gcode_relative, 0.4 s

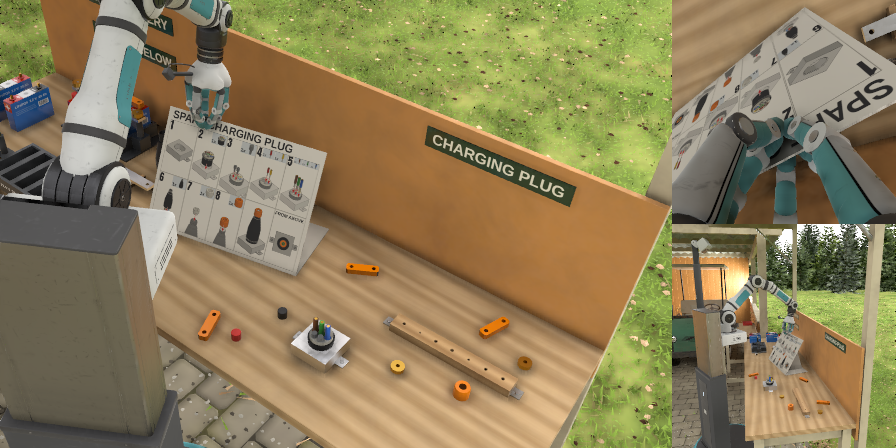R 597 -50 259, -24 8 -97, 93 -29 -25, 13, tips 0 -11 147, 9 -2 149, 8 14 147, -8 14 147, -9 -3 149. Base. Camera -841 -476 1207, 76 5 -65, 11 -99 5

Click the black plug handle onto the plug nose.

G91 G1 X-1.1 Y-0.2 Z-0.1 A0.0 B0.0 C0.0 S15.2
M100 (thumb) 0.0 -11.5 2.2
M100 (index) 12.1 -2.9 2.8
M100 (middle) 5.7 6.0 1.8
M100 (ring) -5.0 6.7 1.9
M100 (little) -12.1 -3.0 2.7
